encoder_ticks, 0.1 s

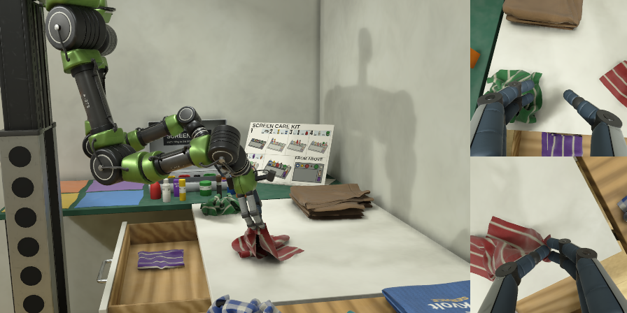R joints 35 10 97 45 -99 84, 531 -427 935, 26 -7 -96, -41 -91 -4, 0, tips 0 -8 145, 12 6 147, -12 5 146. L joints -11 -8 119 35 -76 91, 512 90 962, 53 0 -85, 0 -100 0, 45, tips 0 32 145, 12 -30 147, -12 -30 147. Torso joints 699. Base. Camera 306 -1671 1326, 13 98 -17, 99 -14 -2
2447,2167,3156,2561,926,3008,0,0,-8,145,12,6,147,-12,5,146,1927,1956,3405,2449,1187,3085,45,0,32,145,12,-30,147,-12,-30,147,699,0,0,2048

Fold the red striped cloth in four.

2440,2157,3169,2560,929,3016,1,0,23,124,12,-20,131,-12,-19,132,1927,1956,3406,2449,1187,3085,45,0,32,145,12,-31,147,-12,-30,147,699,1,-5,2048
